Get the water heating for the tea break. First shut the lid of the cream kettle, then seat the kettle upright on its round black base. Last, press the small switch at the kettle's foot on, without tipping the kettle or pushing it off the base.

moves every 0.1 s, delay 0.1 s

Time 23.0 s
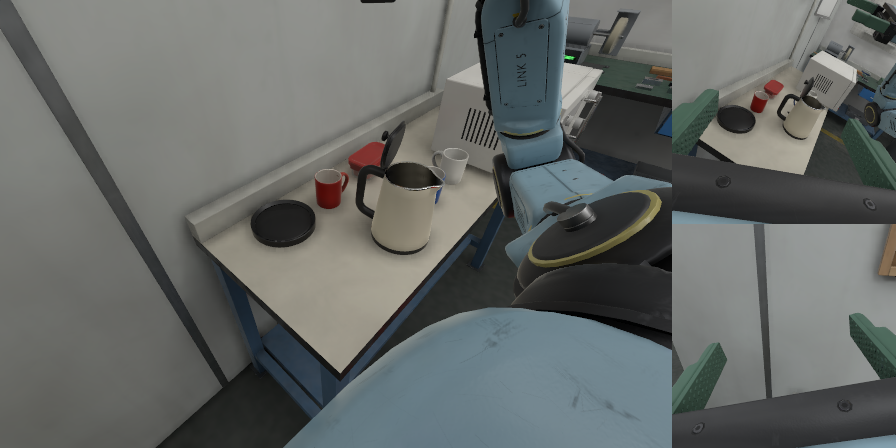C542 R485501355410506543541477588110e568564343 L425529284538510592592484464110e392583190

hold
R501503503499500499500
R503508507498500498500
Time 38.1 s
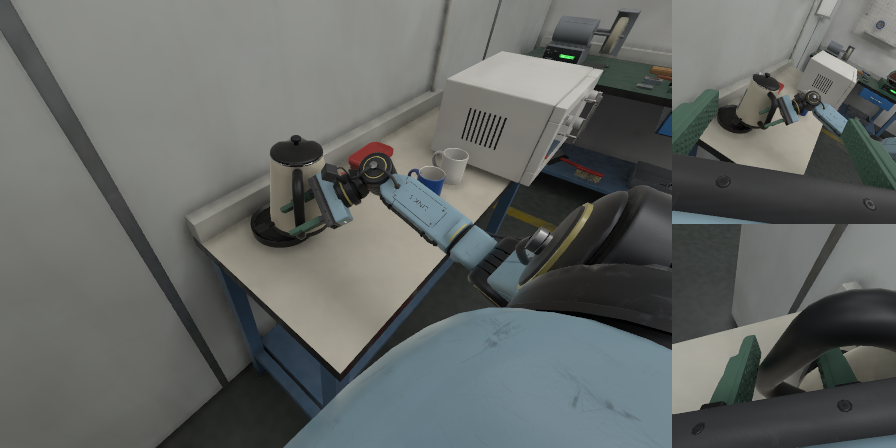C542 R473613379413547486461451578044e564594322 L425529284538511592592484464110e392583190

R489498515506486502500
R491497513506490502500
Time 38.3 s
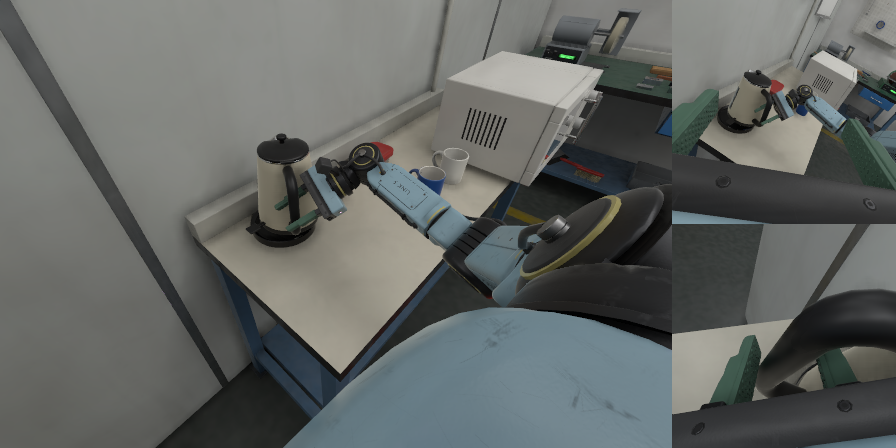C542 R471614382415547477454451574044e556590330 L425529284538511592592484464110e392583190

R494497510506493502500
R496496506506496502500
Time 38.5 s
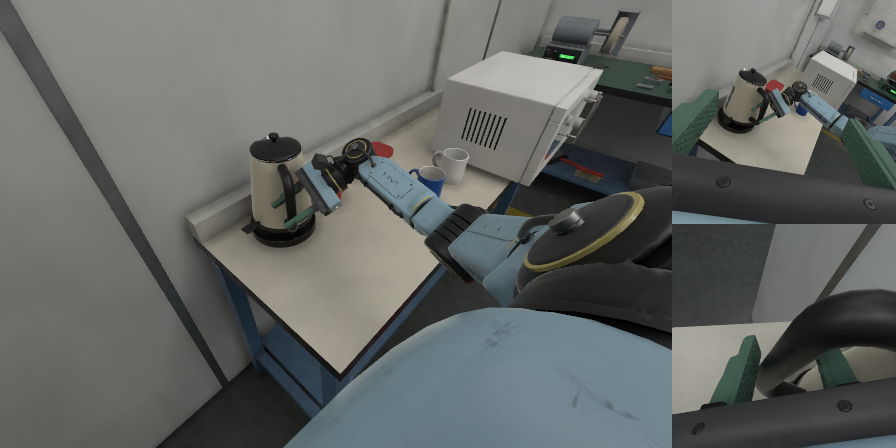C542 R469614384417546470448451570044e549587334 L425529284538511592592484464110e392583190

hold
hold
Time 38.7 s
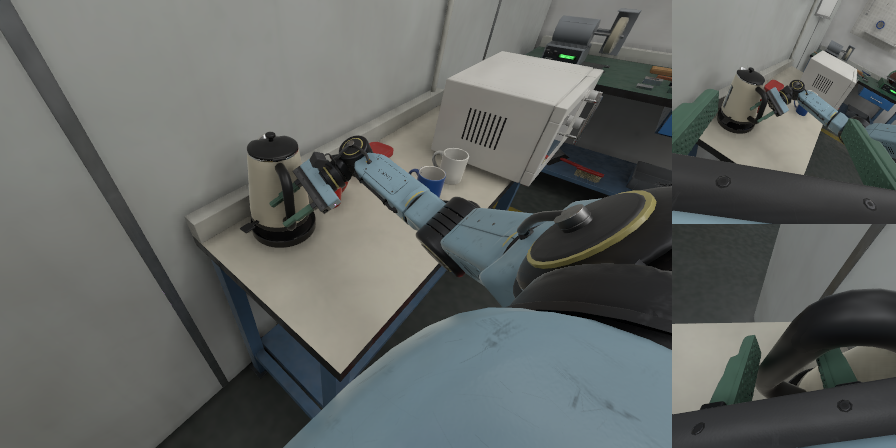C542 R468614385418547467445451568044e545585336 L425529284538511592592484464110e392583190

hold
R500496501507500503500
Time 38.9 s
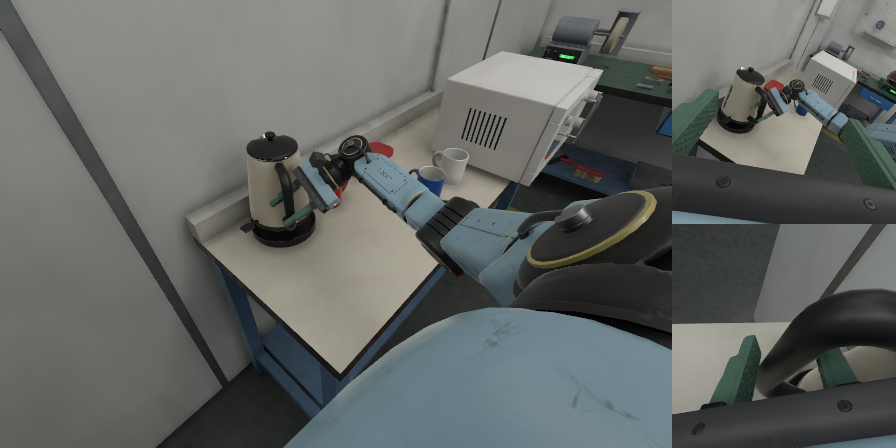C542 R468614385418547468445451568044e545585336 L425529284538511592592484464110e392583190

hold
R501496501507500503500
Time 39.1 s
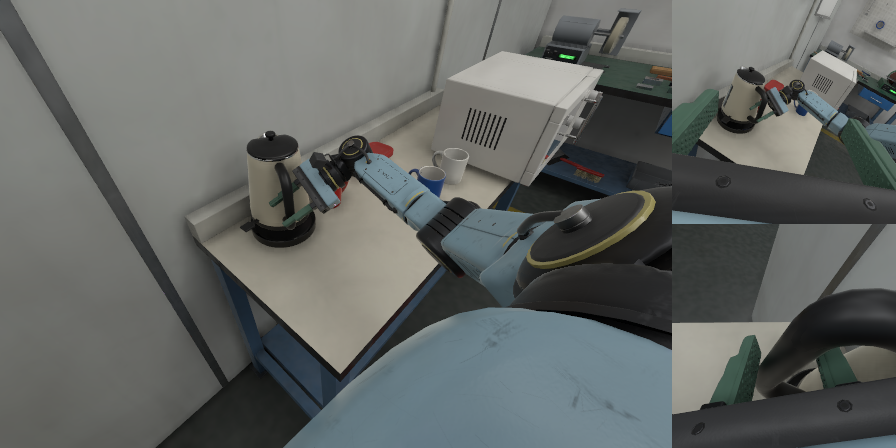C542 R468614386417547468446449567044e546585336 L425529284538511592592484464110e392583190

hold
R500496501506500502500
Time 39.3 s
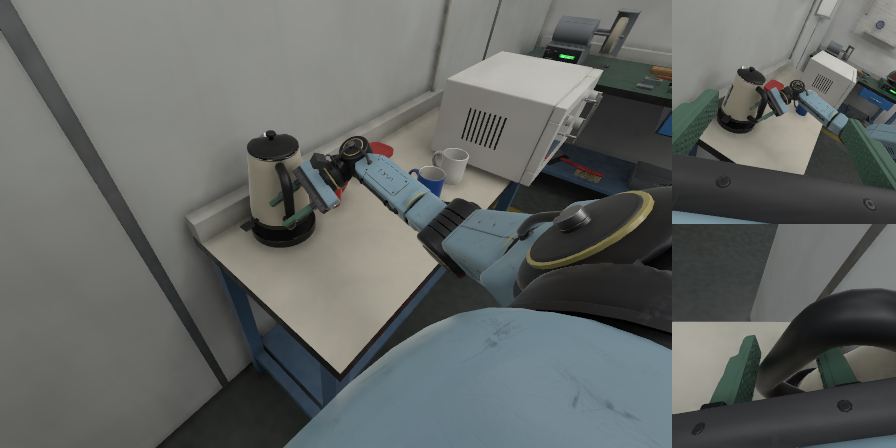C542 R468614386417546469446448566044e546586336 L425529284538511592592484464110e392583190

R500496501506500502500
R500498501
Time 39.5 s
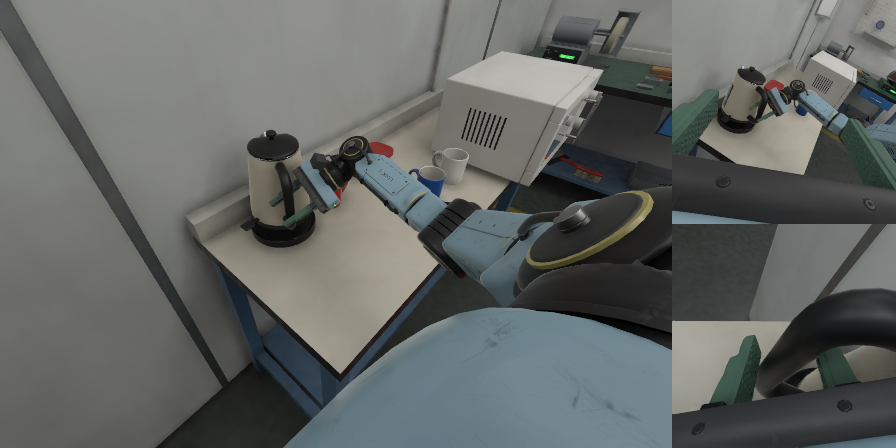C542 R468614386417547469446448566044e546586336 L425529284538511592592484464110e392583190

R501501501
R501505501
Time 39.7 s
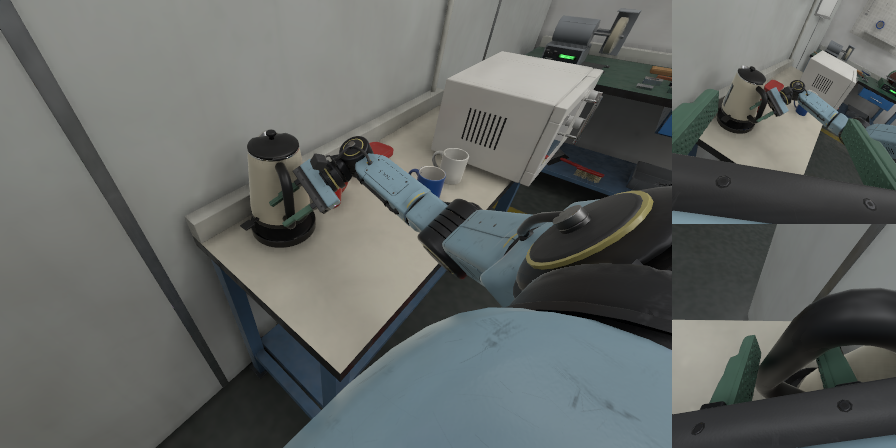C542 R468615386417547470446447566044e546586336 L425529284538511592592484464110e392583190

R501508501505500501500
R501509501
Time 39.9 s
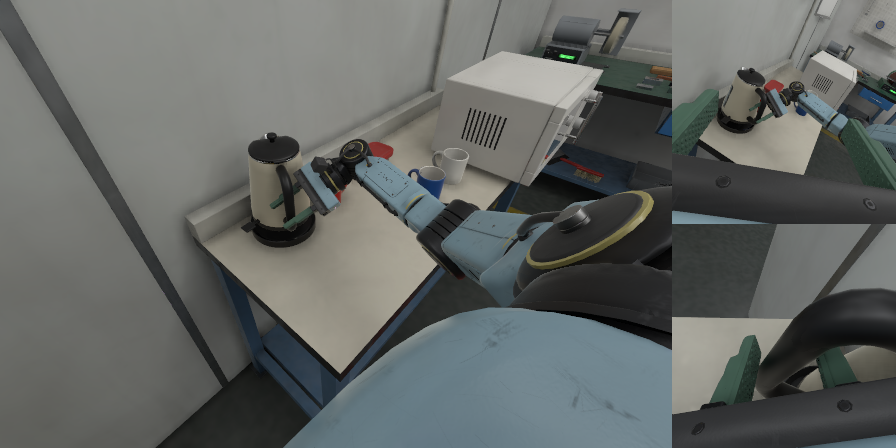C542 R468617386417547469446447566044e546586335 L425529284538511592592484464110e392583190

R501509500
R501508500
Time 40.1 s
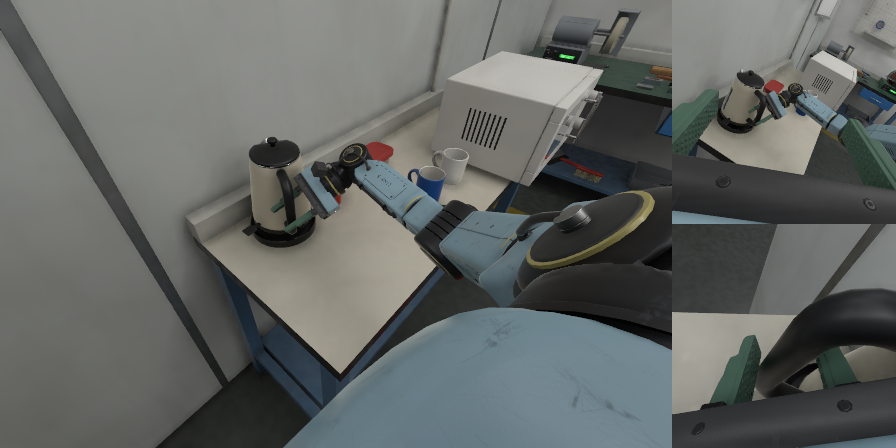C542 R468619386417547469446447566044e545586335 L425529284538511592592484464110e392583190

R501507500
R501504501
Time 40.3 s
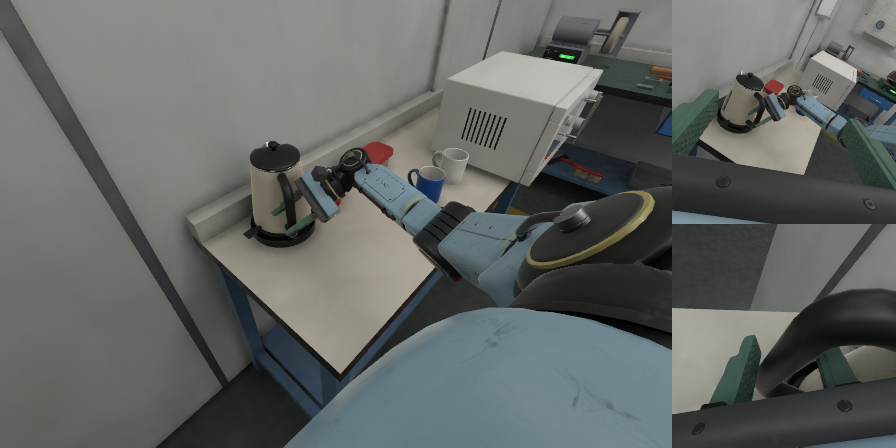C542 R468622386417547469446447566044e544587335 L425529284538511592592484464110e392583190

R500501501
hold
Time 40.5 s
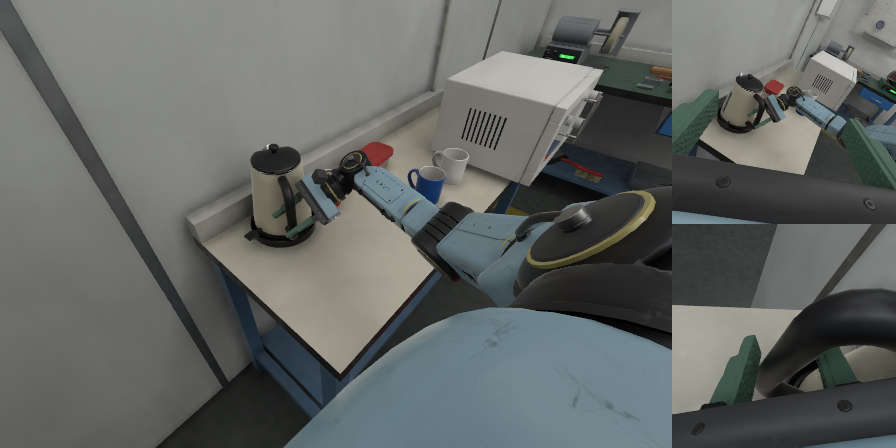C542 R468623386417547469446447566044e544587335 L425529284538511592592484464110e392583190

R500501500500500500523
hold
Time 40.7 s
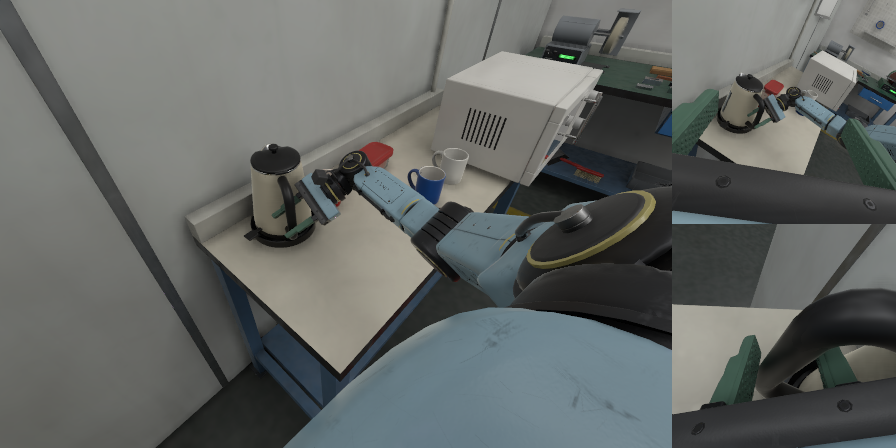C542 R468623386417547470446447566047e543587335 L425529284538511592592484464110e392583190

hold
hold
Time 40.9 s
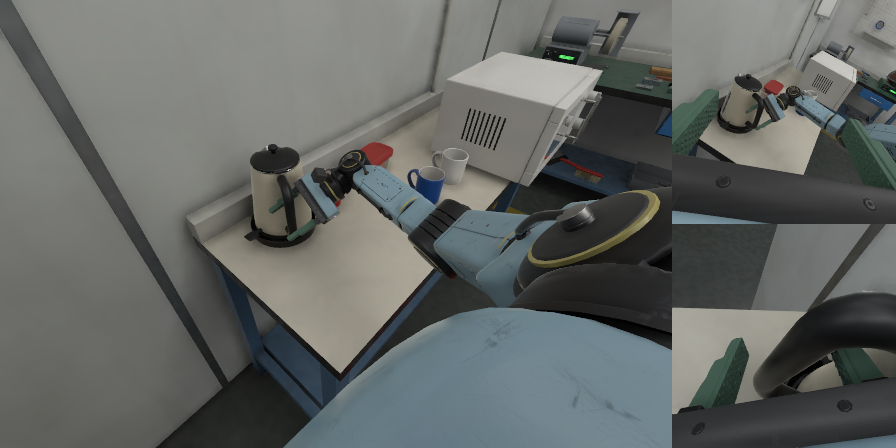C542 R468623387417547469446448566067e542586336 L425529284538510592592484464110e392583190

hold
hold
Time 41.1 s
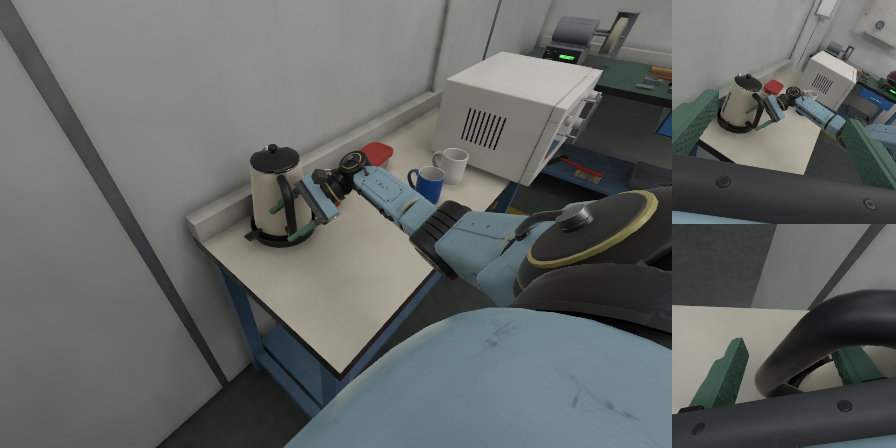C542 R468624386417547469446447566067e543586336 L425529284538511592592484464110e392583190

hold
hold
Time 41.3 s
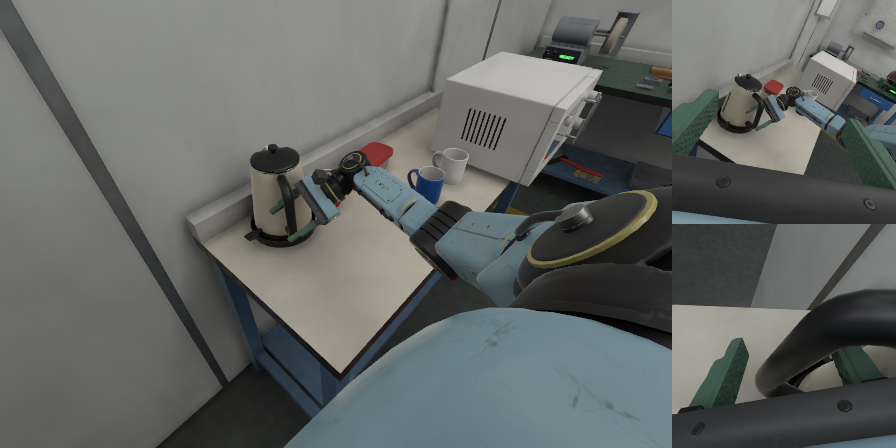C542 R468624386417547470446447566067e543586336 L425529284538510592592484464110e392583190

R506497503
R513492505
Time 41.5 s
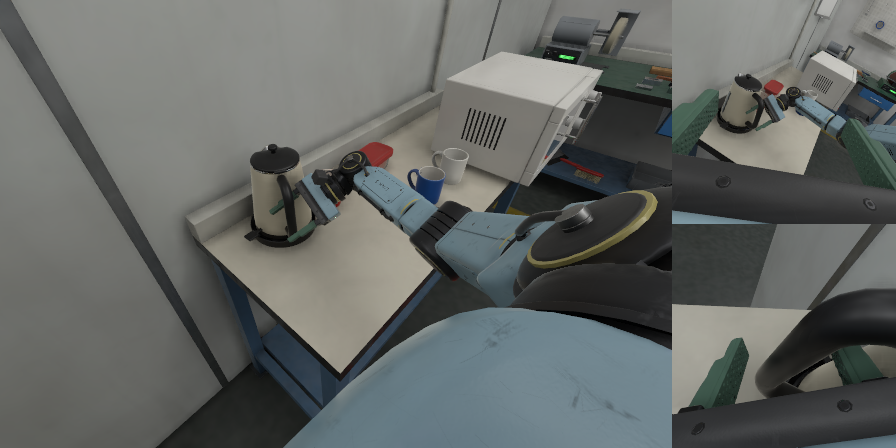C542 R468624386417547470446447566067e543586336 L425529284538510592592484464110e392583190

R524486509
R534482512500500499500
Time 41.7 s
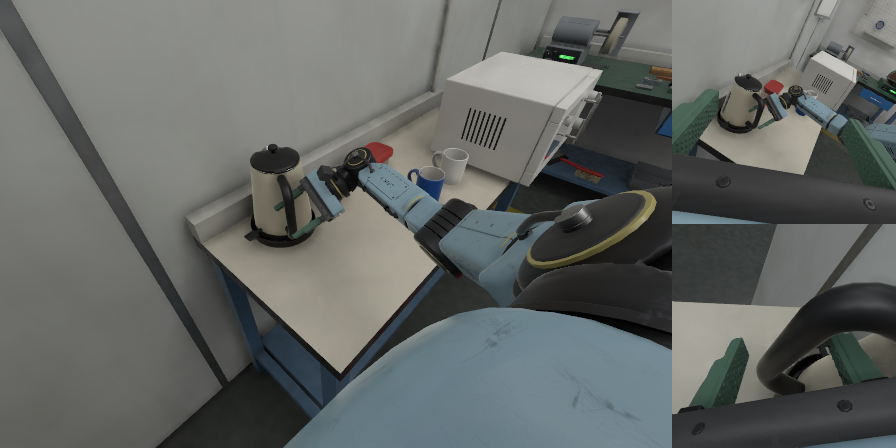C542 R472621388417547470446447566067e545586336 L425529284538510592592484464110e392583190

R538482507501502497500e529497498
R536485498503503495495
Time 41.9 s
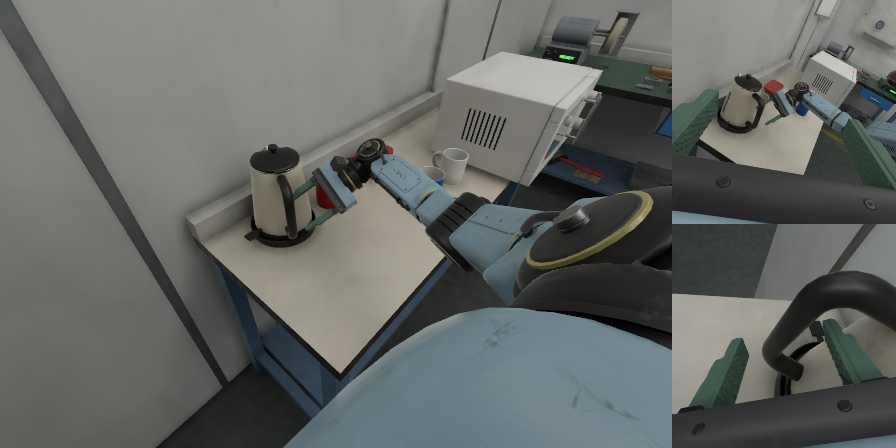C542 R478618390417548470446447565067e549584337 L425529284538510592592484464110e392583190

R525491484506505492500
R514494475508507489500
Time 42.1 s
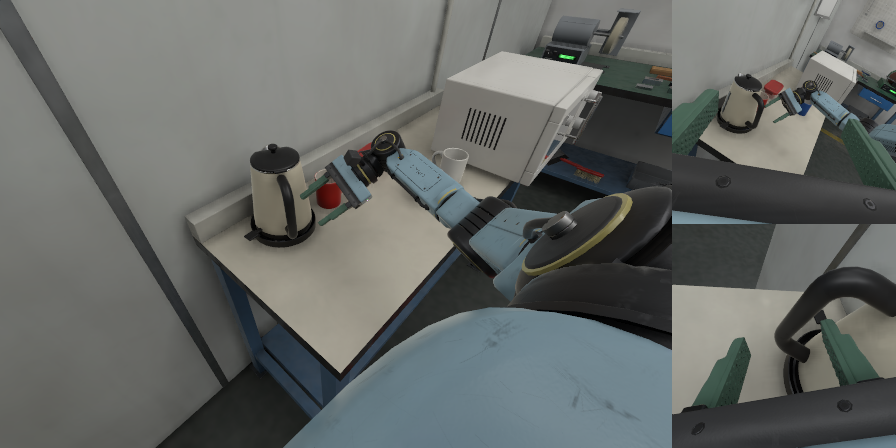C542 R487614389419553474445448565062e557584335 L425529284538510592592484464110e392583190

R501495470509507487487
R484492472511508485500
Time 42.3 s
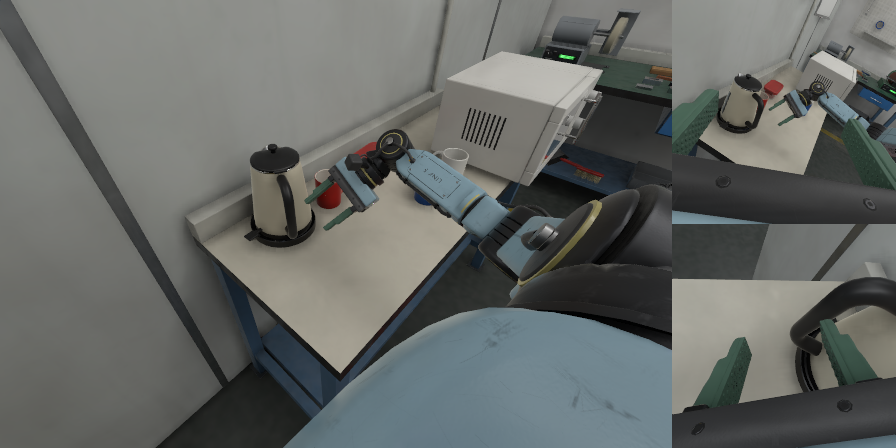C542 R489613383424562483444449565056e568585330 L425529284538510592592484464110e392583190

R468493477512509483485e501494505
R456495489513510483500e475498515
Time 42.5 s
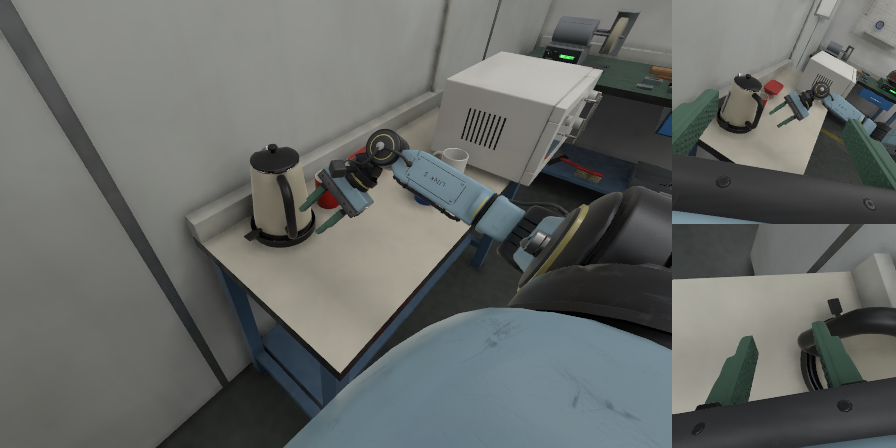C542 R484611377431572493441451564043e574583328 L425529284538510592592484464110e392583190

R451499502513510483483e454502520
R451505511513510482500e441504519
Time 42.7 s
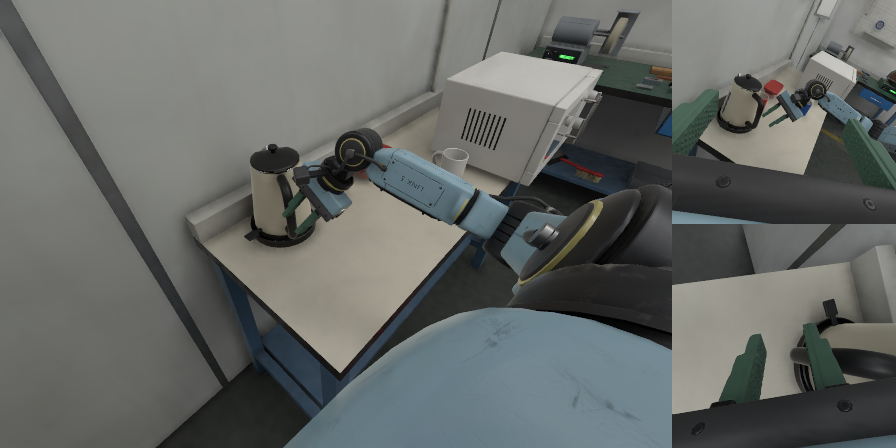C542 R477611375439579502440452564034e569582331 L425529284538510592592484464110e392583190

R454512518513511482487e435504514
R458519524514511483500e434502508
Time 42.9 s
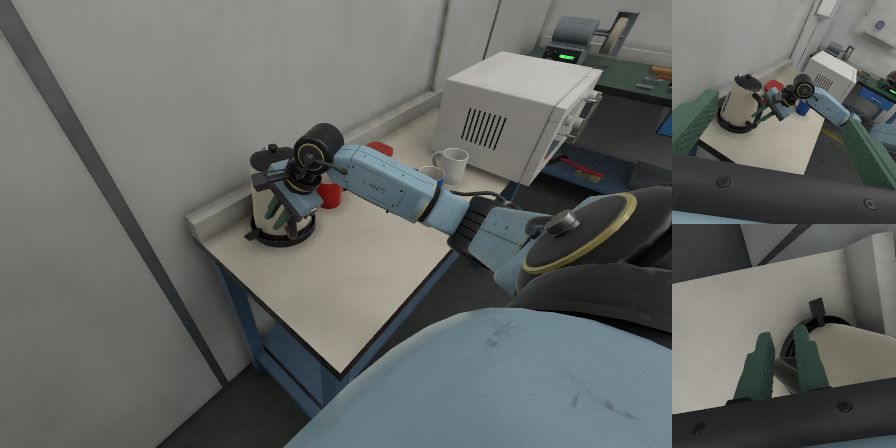C542 R464613378454587517439455565012e557583336 L425529284538511592592484464110e392583190

R465525528513509483495e438499502
R473530529512508484500
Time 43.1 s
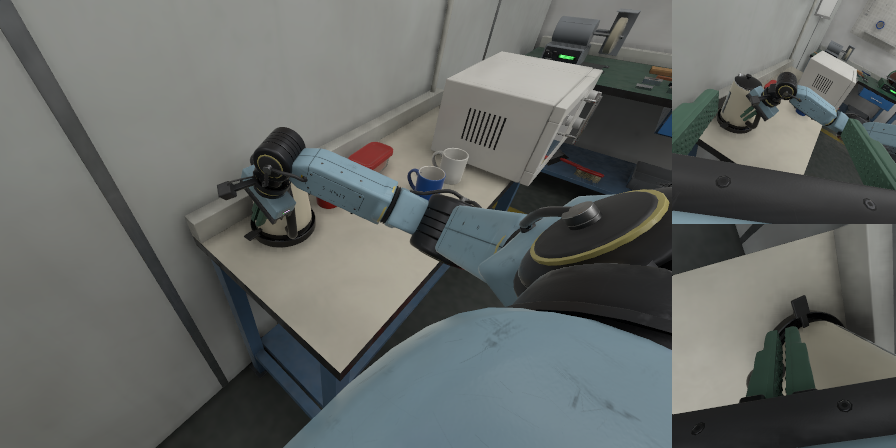C542 R457616382463590526439456566005e542584338 L425529284538511592592484464110e392583190

R481530526510507488500e457492500
R490524518506504493500e475490503
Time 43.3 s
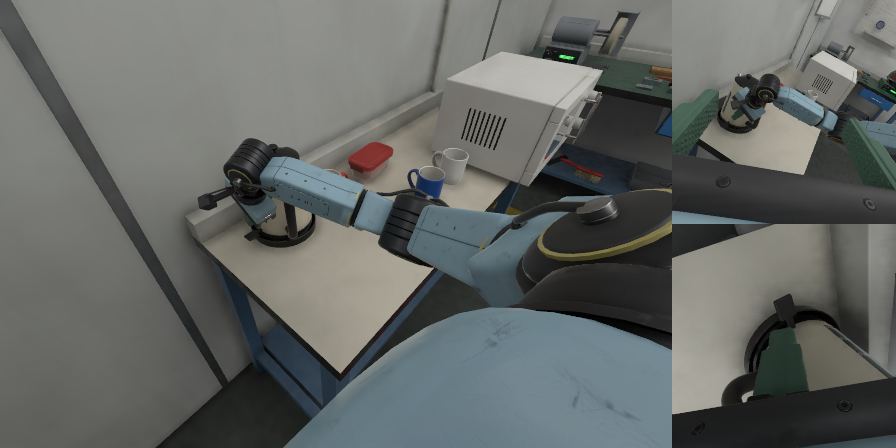C542 R450625390479591537437459566000e530583338 L425529284538511592592484464110e392583190

R497515512503502496500e487492503
hold
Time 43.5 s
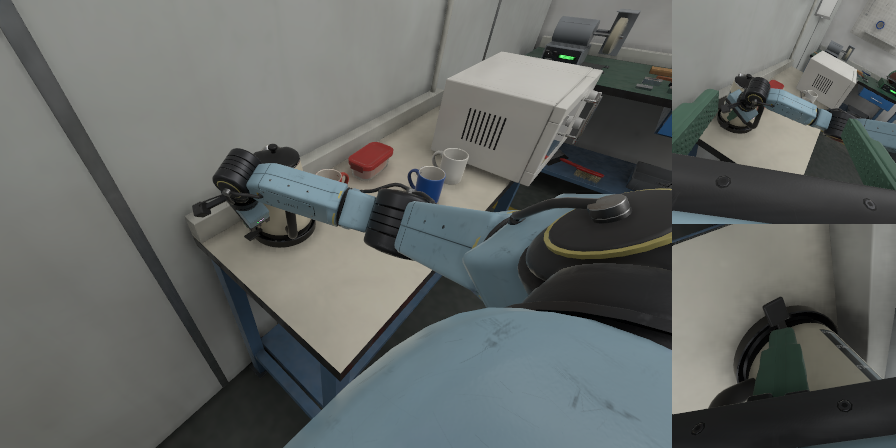C542 R448628393483590540437459566000e524580338 L425529284538511592592484464110e392583190

hold
R500501500
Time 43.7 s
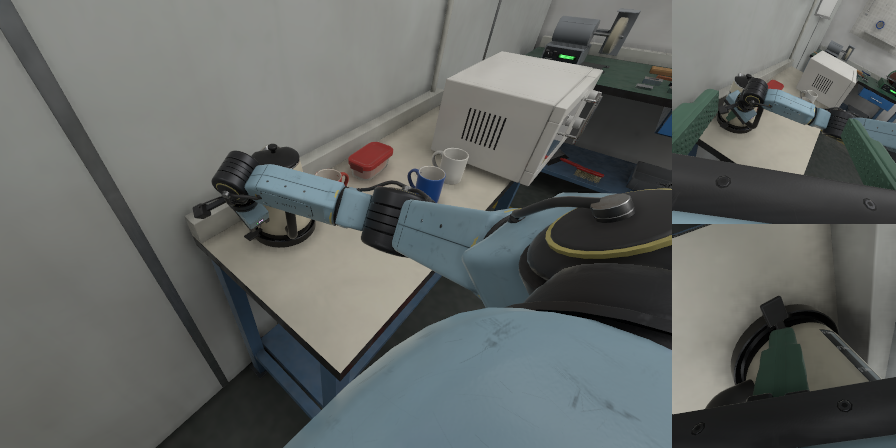C542 R448630394485590541437459566000e522579339 L425529284538511592592484464110e392583190

hold
hold
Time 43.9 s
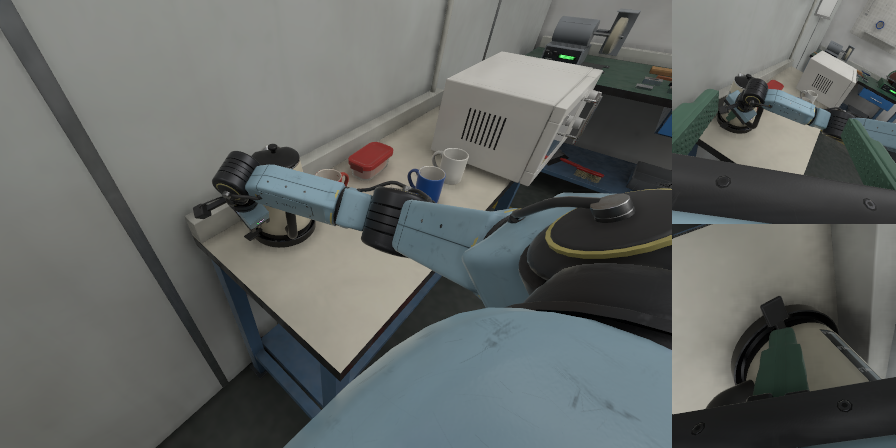C542 R448630394485590541437459566000e522580339 L425529284538510592592484464110e392583190

R499504502
R498509504e496497501
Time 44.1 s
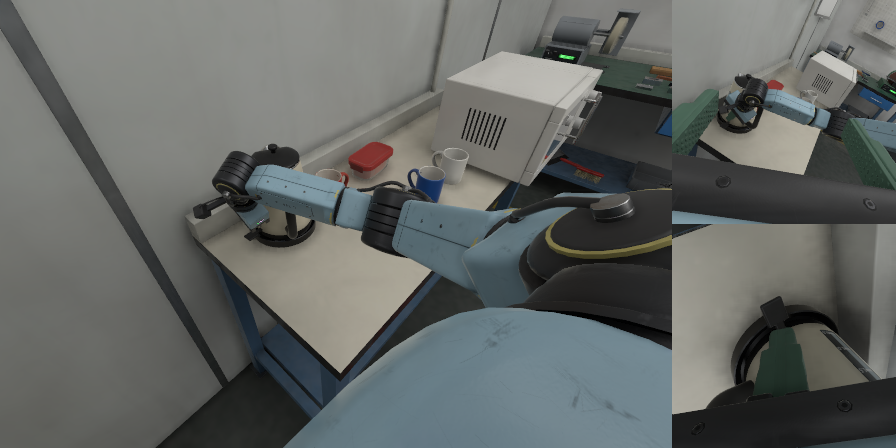C542 R448630394485590541437459566000e522580339 L425529284538510592592484464110e392583190

R496515507e492494501
R496519509e489497499
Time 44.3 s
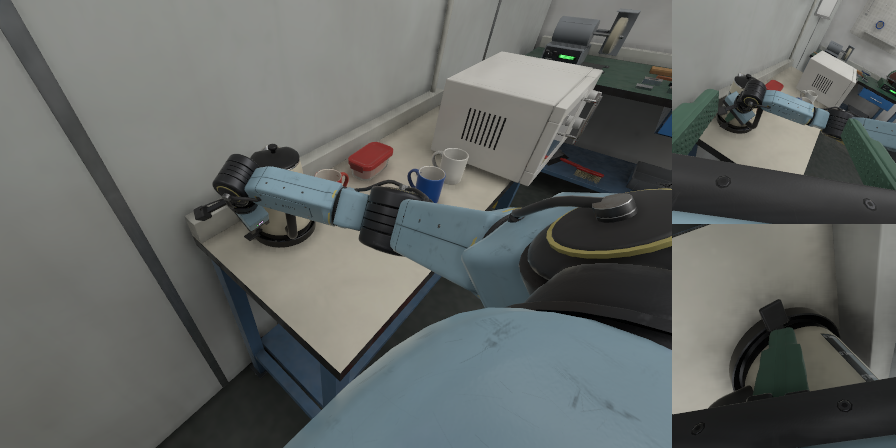C542 R447633396485590541437459566000e521579339 L425529284538510592592484464110e392583190

R496518507
R498516504
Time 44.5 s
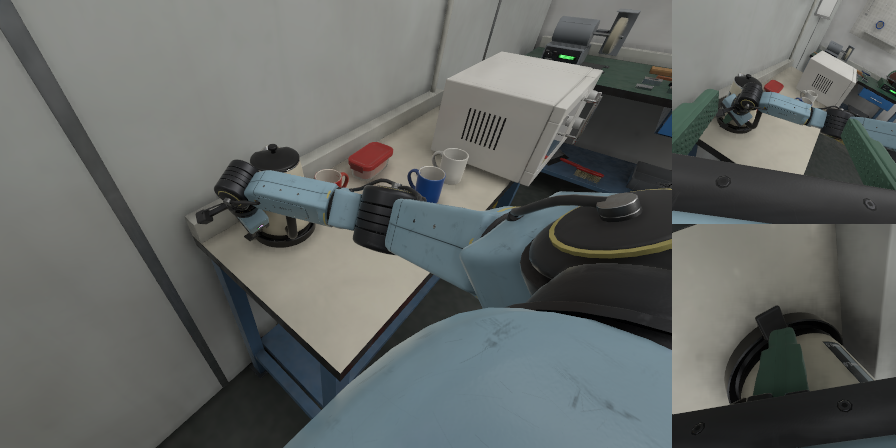C542 R446637397485590541437460567000e519578339 L425529284538510592592484464110e392583190

R499513502
R500511501
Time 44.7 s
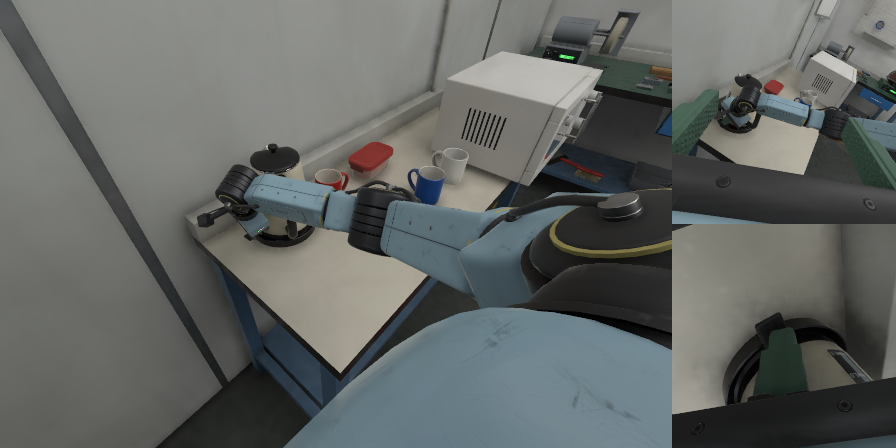C542 R446640398485590541437460566000e517579338 L425529284538510592592484464110e392583190

R500508500
R500505500
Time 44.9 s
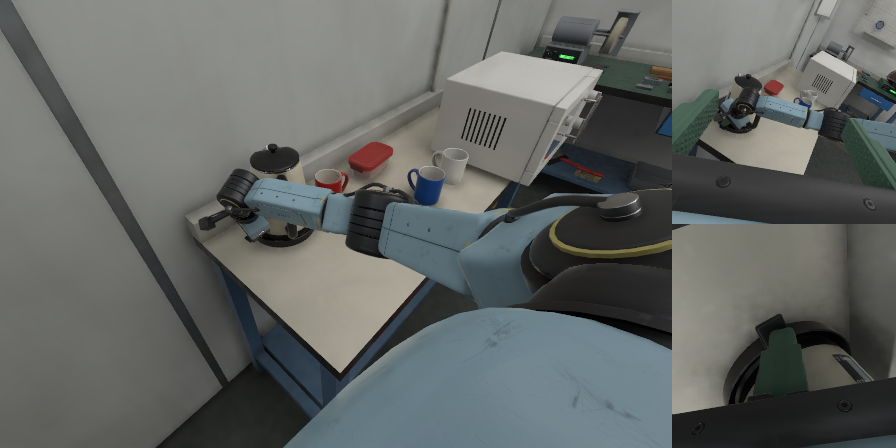C542 R446642398485590541437460566000e516579337 L425529284538510592592484464110e392583190

R500502500
hold
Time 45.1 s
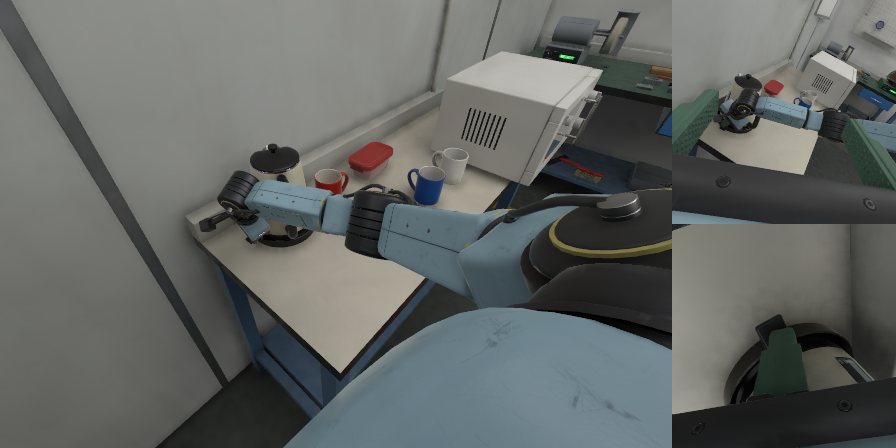C542 R446643398485590541437459566000e515579337 L425529284538510592592484464110e392583190

hold
R500498500
R500493499
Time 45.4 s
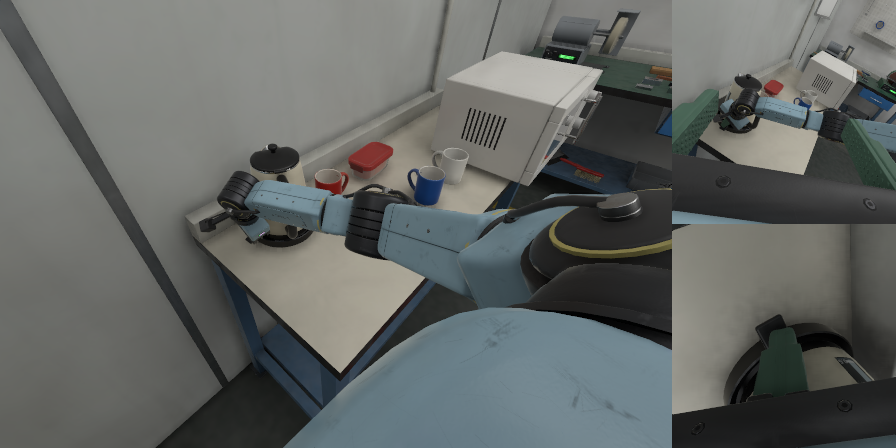C542 R446643398485590541437459566000e515579337 L425529284538510592592484464110e392583190

R501484498
R502476495500500500519
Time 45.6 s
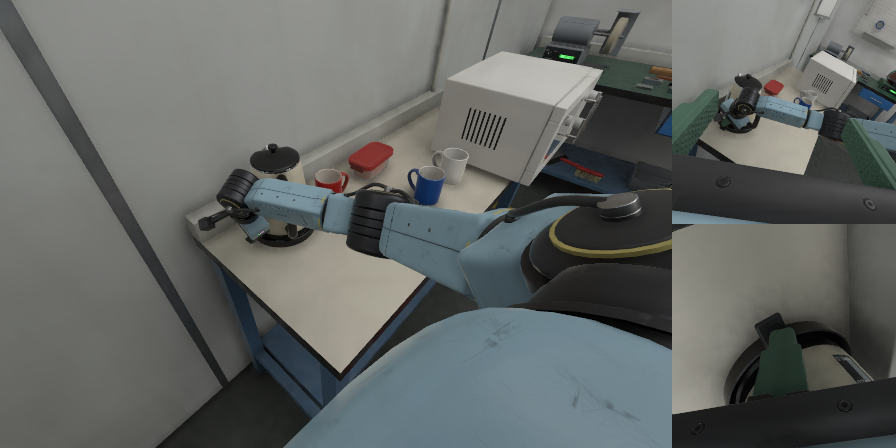C542 R446641398485590541437460566000e516579337 L425529284538510592592484464110e392583190

R502469489
R502464485500501500540
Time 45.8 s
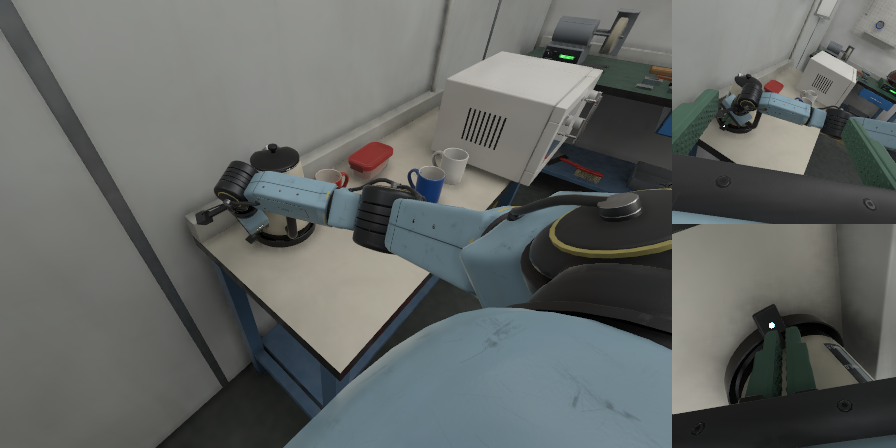C542 R446636397485590541437459566006e518578339 L425529284538510592592484464110e392583190

R502462482500501500540
R501462481500500500540
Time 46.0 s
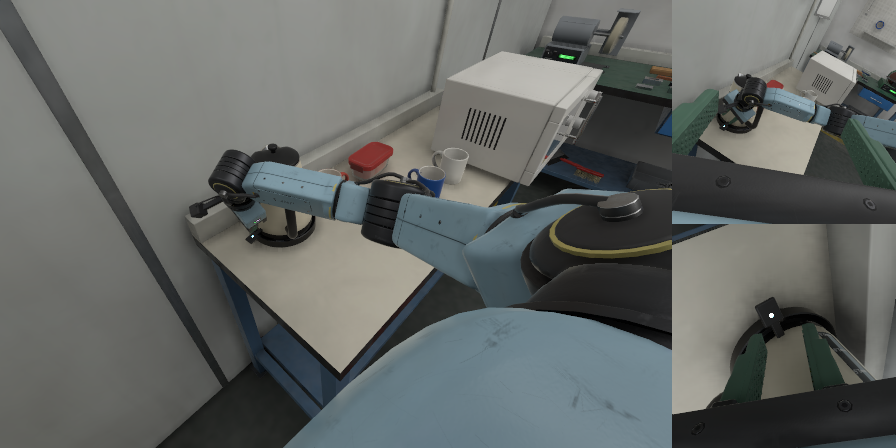C542 R446626393485590541437459566040e522577340 L425529284538510592592484464110e392583190

R500464481499500500540
R500467483499500500540
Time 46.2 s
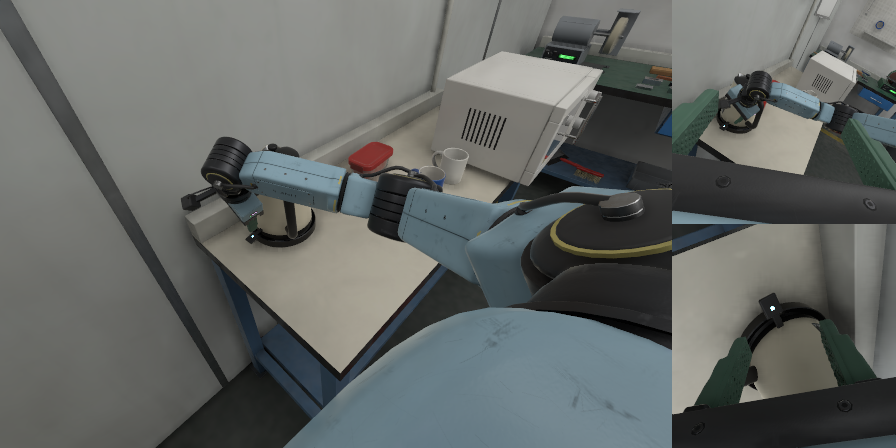C542 R447620390485590541437459566062e524575342 L425529284538510592592484464110e392583190

R499476487500500500534e499497501
R499485493
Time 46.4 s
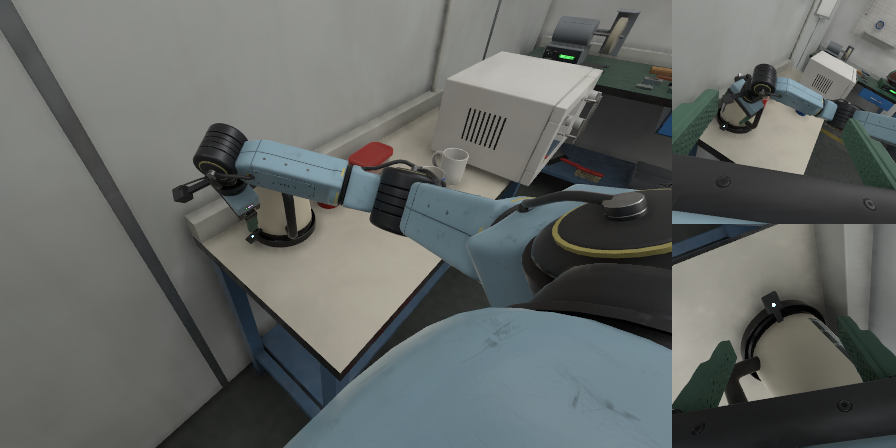C542 R446611385484590541437459566098e525574343 L425529284538510592592484464110e392583190

R499494497
R500498499
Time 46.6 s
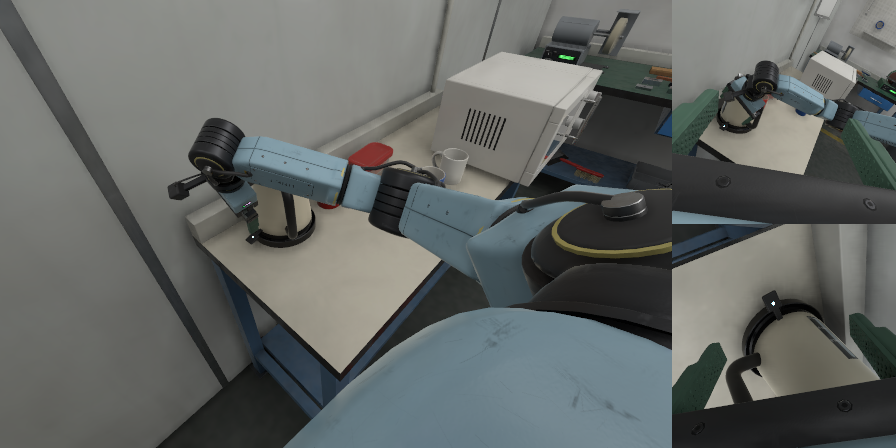C542 R446609384485590541437459566110e525574343 L425529284538510592592484464110e392583190

hold
hold
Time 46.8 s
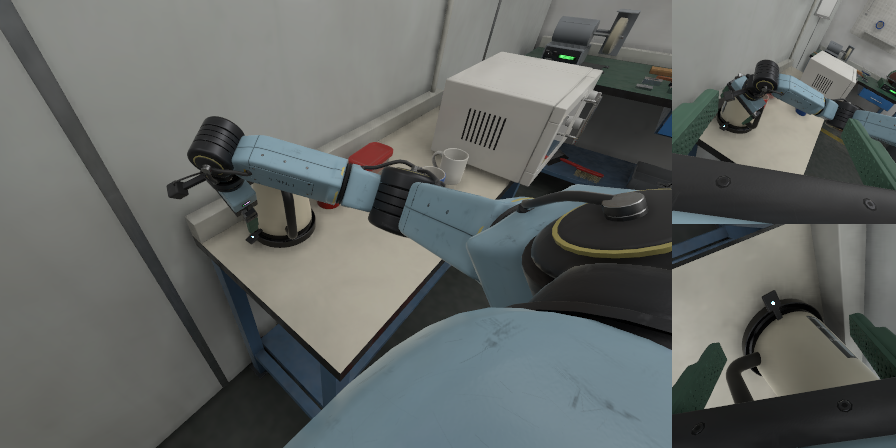C542 R446609384485590541437459566110e525574343 L425529284538510592592484464110e392583190

hold
hold
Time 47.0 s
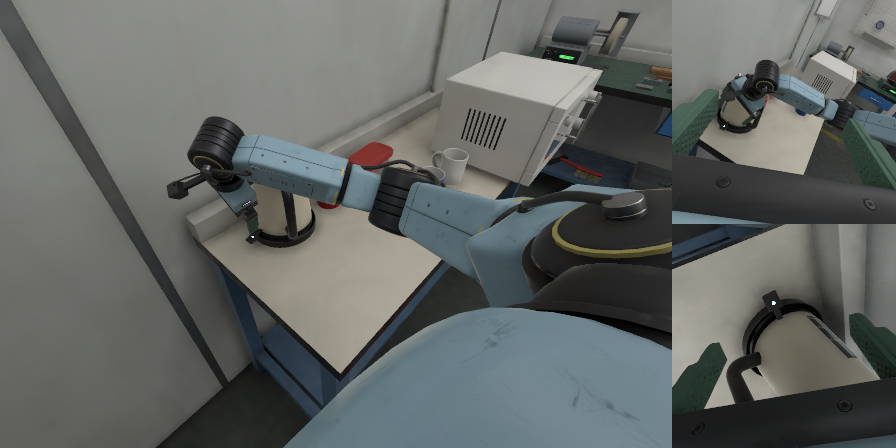C542 R446609384485590541437459566110e525574343 L425529284538510592592484464110e392583190

hold
hold
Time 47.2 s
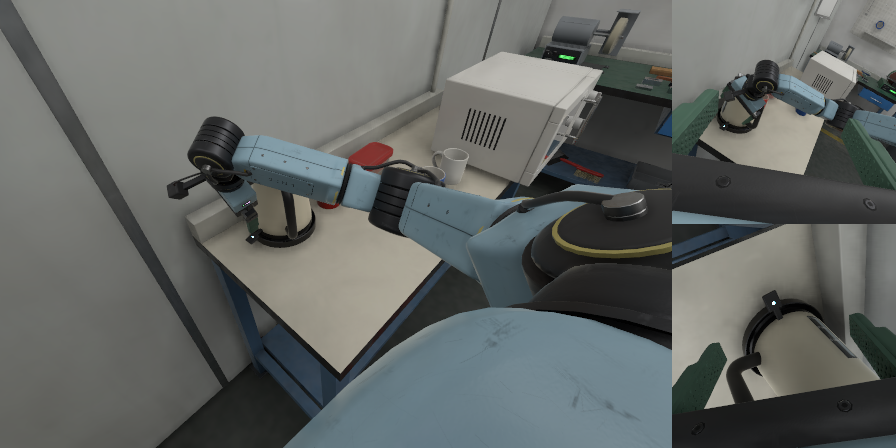C542 R446609384485590541437459566110e525574343 L425529284538510592592484464110e392583190

hold
hold
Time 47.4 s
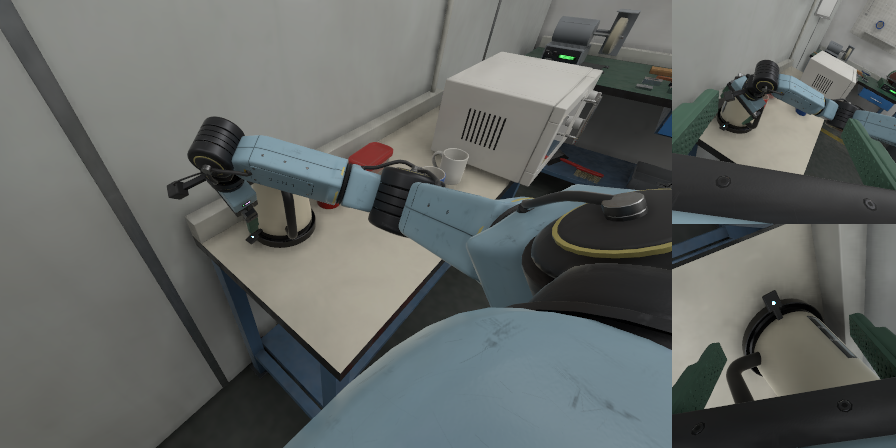C542 R446609384485590541437459566110e525574343 L425529284538510592592484464110e392583190

done
